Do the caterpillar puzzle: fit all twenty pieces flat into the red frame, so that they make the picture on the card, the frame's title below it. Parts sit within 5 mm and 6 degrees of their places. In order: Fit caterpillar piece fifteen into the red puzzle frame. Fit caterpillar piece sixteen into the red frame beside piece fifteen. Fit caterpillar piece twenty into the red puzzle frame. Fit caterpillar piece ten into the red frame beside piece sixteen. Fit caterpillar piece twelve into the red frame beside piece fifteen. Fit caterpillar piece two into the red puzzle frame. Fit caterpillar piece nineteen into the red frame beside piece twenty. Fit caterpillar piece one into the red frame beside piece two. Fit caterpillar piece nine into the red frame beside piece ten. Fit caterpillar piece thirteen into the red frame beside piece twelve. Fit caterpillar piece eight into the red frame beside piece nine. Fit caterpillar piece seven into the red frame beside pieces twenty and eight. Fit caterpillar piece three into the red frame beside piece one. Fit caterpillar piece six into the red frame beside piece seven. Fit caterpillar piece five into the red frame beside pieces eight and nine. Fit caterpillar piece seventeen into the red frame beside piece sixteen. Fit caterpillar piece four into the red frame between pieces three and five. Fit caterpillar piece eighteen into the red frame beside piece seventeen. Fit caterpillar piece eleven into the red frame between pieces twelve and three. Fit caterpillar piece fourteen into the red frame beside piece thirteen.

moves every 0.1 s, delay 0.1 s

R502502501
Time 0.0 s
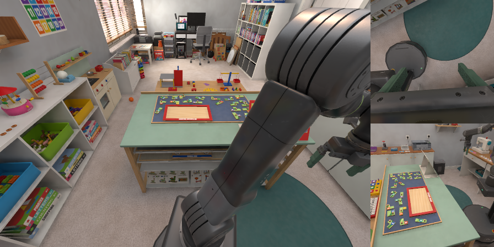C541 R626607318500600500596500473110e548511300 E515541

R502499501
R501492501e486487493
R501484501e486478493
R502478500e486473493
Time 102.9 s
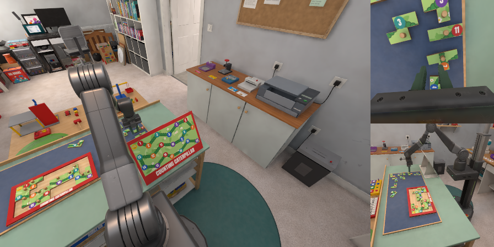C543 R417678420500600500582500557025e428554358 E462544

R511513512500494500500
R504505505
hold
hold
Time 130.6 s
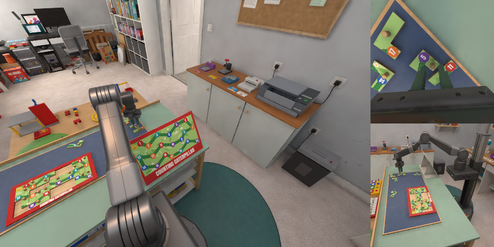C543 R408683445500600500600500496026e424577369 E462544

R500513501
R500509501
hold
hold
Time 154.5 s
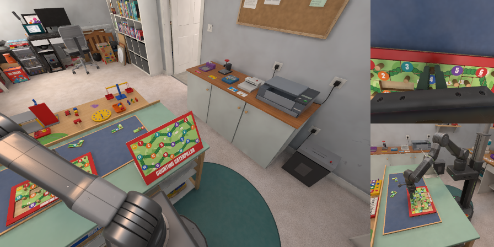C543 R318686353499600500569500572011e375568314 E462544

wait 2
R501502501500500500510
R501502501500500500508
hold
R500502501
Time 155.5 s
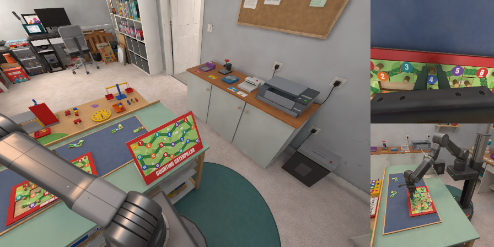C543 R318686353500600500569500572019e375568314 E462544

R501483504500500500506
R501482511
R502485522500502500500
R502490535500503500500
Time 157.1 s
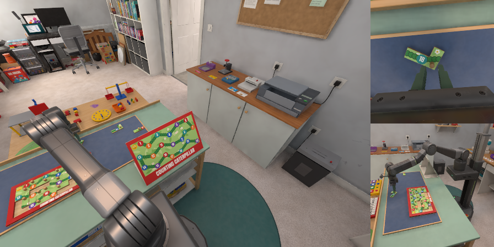C543 R322681401500600500579500562025e381589339 E462544

hold
R500506501
R500510501
R500514501
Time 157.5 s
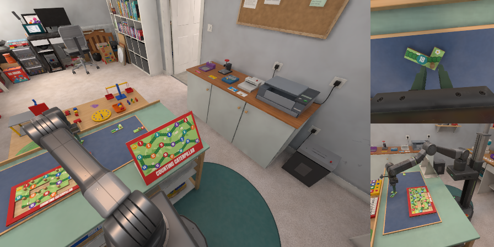C543 R322682401500600500579500562025e381590339 E462544

R500515501
R500513501
R500508502
hold
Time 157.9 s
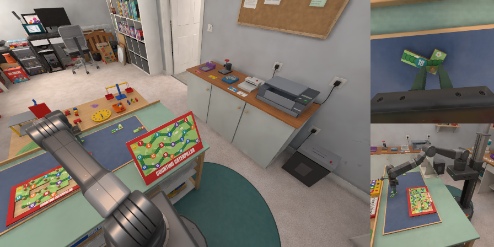C543 R322687401500600500579500562025e380593339 E462544

R501503501
R500502501499500500475
R500502501
hold
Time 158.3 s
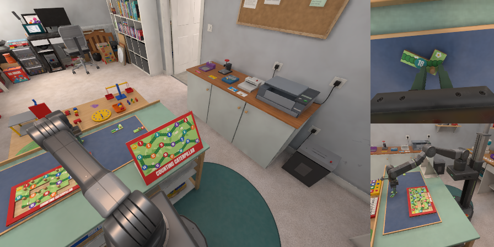C543 R322687401500600500579500562025e380594339 E462544

hold
hold
hold
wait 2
R500492501
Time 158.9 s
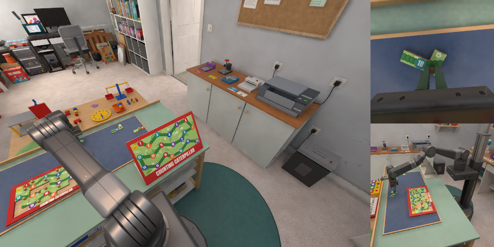C543 R322687401500600500579500562011e380594340 E462544

R501483500
R503478495500499500500
R506480488500498500500
R510484475500495500500
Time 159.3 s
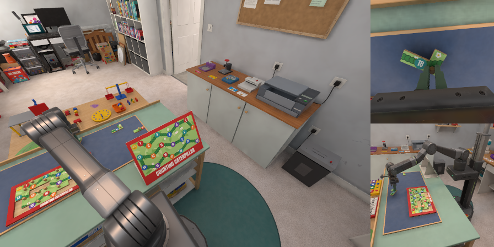C543 R323679398500600500578500563011e382584337 E462544

R515489464500492500500
R520494455500490500500
R522497450499489499500
R522499448499488499500
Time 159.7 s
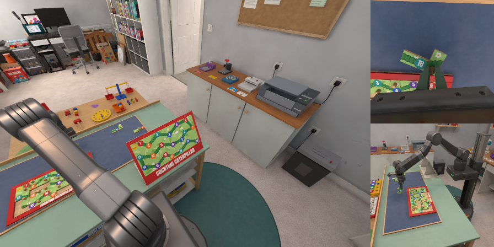C543 R331675379500600500569500573011e385564328 E462544

R522500448499488500500
R523502448499489500500
R523502448500489499500
R522503448500488499500
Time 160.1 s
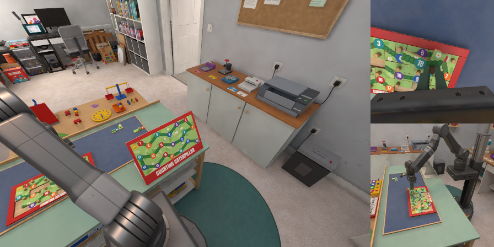C543 R340675356500600500555500584011e388550316 E462544

R521504449499489500500
R519505456499490500500
R516506465499492500500
R511509476499494500500
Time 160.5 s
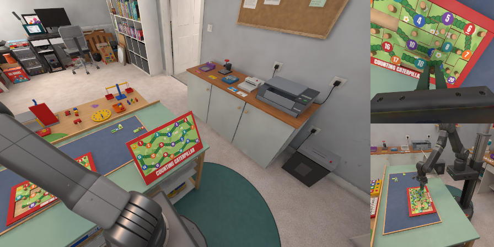C543 R347676339500600500543500590011e389544308 E462544

R506511486
R503514494
R501514499
R500511502500499500500
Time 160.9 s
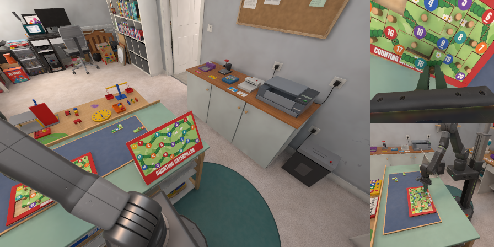C543 R350681333500600499539500592011e388544304 E462544

R500506502
R500503501500500500500
R500502501
hold
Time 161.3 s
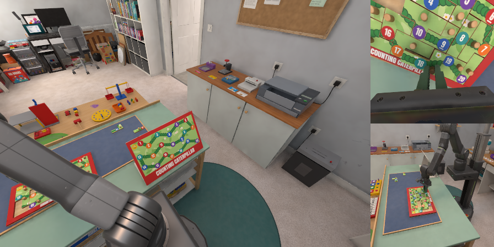C543 R350683333500600500539500592011e387546305 E462544

hold
R500503501
R500505501
R500507501
R500507501
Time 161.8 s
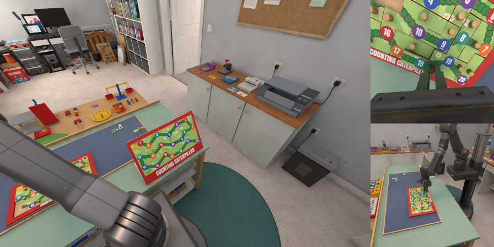C543 R350684333500600500539500592011e386547305 E462544

R500507501
R500506501
hold
hold
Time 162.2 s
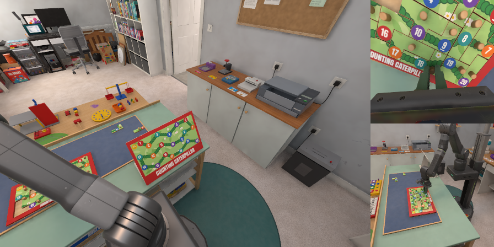C543 R350686333500600500539500592011e385548305 E462544

R500502501500500500510
R500502501500500500509
hold
hold
R500500502
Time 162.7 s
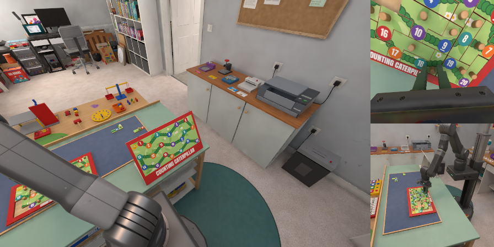C543 R350686333500600500539500592021e385548305 E462544

R501492502
R501484502500500500505
R504482507
R508483515500501500500
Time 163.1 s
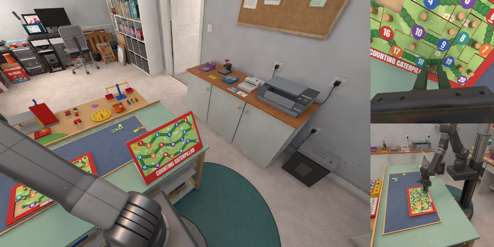C543 R350682333500600500539500592020e387545304 E462544

R516488528
R523492539499502500500
R529496548
R532498554500502500500
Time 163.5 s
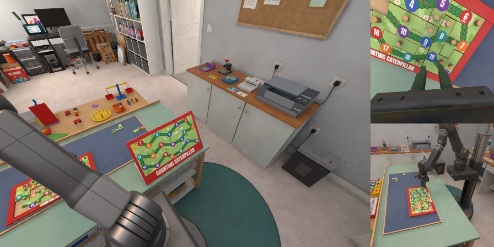C543 R356676344500600500541500591025e393541311 E462544

R533500556501503500500
R533501556
R533501555500502499500
R533501555500503499500
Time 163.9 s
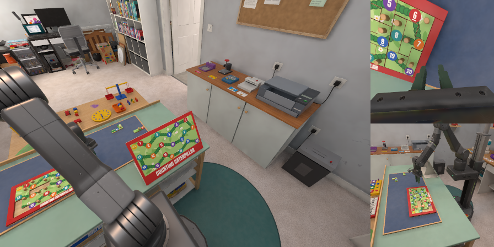C543 R370675366500600500543500590025e401542325 E462544

R533502556500503500500
R533502556500502500500
R534502556501502500500
R533503555501503500500
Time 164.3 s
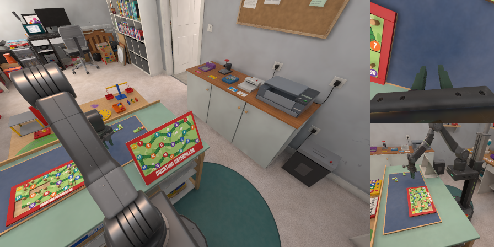C543 R384675390500600499547501588025e410546339 E462544

R533503555
R533503556500502499500
R533504556500503500500
R532505554500503500500
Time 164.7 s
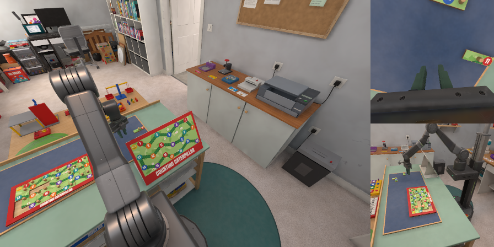C543 R399676413500600499550500587025e418553352 E462544

R529507547
R523509539501501500500
R515512527501502500500
R509513517
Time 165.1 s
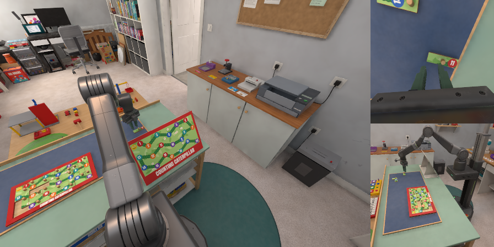C543 R411678433500600499552501585025e426563363 E462544

R504510509
hold
R500502501
hold
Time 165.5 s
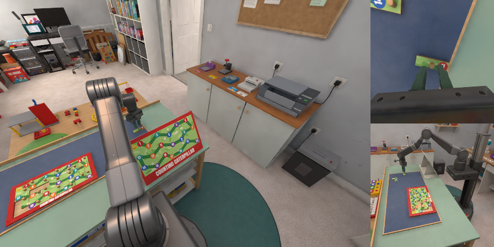C543 R413681437500600500554500584025e427568366 E462544

R500503501
R500507501
R500511501
R500514501
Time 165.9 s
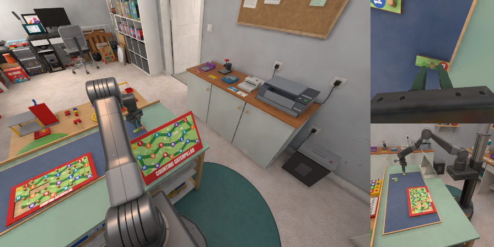C543 R413682437500600500554500584025e427568366 E462544

R500514501
R500512501
R500509501
hold
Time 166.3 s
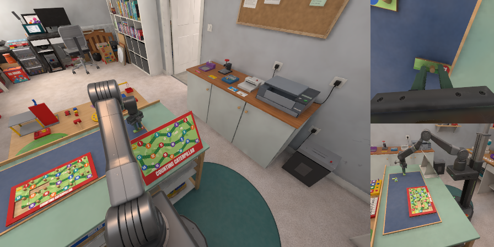C543 R413686437500600500554500584025e426571367 E462544

R500503501
R500502501500500500475
hold
hold
hold
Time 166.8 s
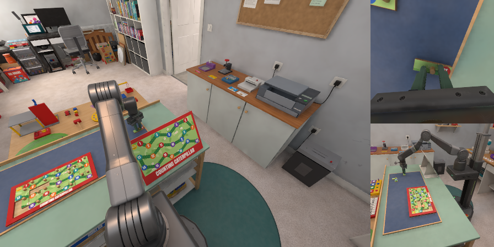C543 R413687437500600500554500584025e426572368 E462544

hold
hold
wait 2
R500493501
R499483501
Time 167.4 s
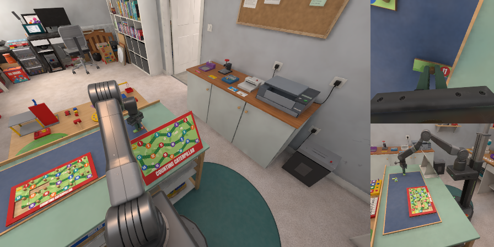C543 R413687437500600500554500584011e426572368 E462544

R495478496
R490480490
R479485479
R469490469
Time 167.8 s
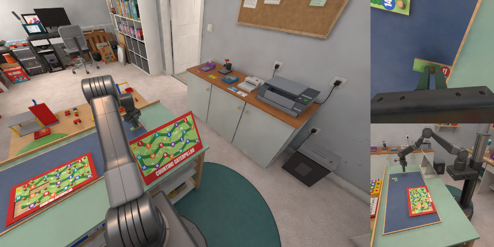C543 R408677432500600500554500584011e424563362 E462544

R461495461
R458497457
R456499455499501500500
R456500455
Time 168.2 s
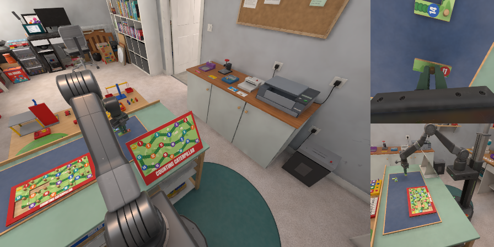C543 R391675414500600500554500584011e415555351 E462544

R456501455
R456501455
R456502455
R456502455
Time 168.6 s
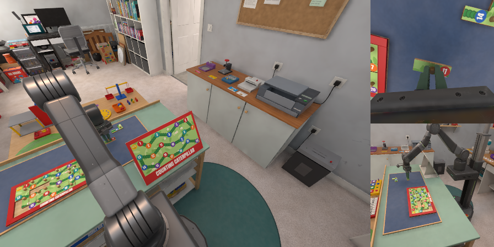C543 R372675394500600500554500584011e404551339 E462544

R456501456
R456501455500501500500
R456502455
R456502455
